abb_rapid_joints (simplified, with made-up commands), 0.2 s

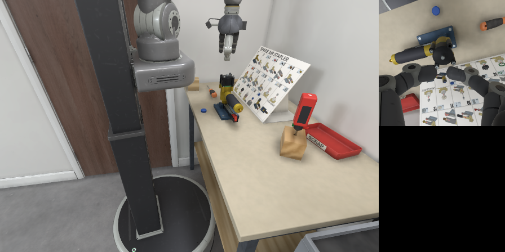R joints -48 2 -27 137 -11 49 -57, 371 121 1084, -2 -1 -100, 44 90 -1, 14, tips 0 -20 158, 30 125 157, 0 17 160, -30 124 157. Torso joints 860. Base. Camera -32 -681 1295, 22 81 -54, 96 -28 -1
MoveAbsJ [-47.6,2.5,-26.6,136.9,-11.1,49.0,-57.1], v10, fine, tool0;
g_MoveTo 13.9;
Set_thumb [0.0,-19.8,157.8];
Set_index [30.3,124.9,156.7];
Set_middle [0.0,17.4,160.0];
Set_ring [-30.3,124.2,157.0];
Set_torso [860.2];
Set_base [0.0,0.0,0.0];

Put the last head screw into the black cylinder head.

MoveAbsJ [-48.3,9.2,-24.7,130.4,-5.8,49.1,-52.3], v300, fine, tool0;
g_MoveTo 14.2;
Set_thumb [0.0,-19.2,158.1];
Set_index [30.3,125.4,155.9];
Set_middle [0.0,16.7,159.9];
Set_ring [-30.3,124.1,157.1];
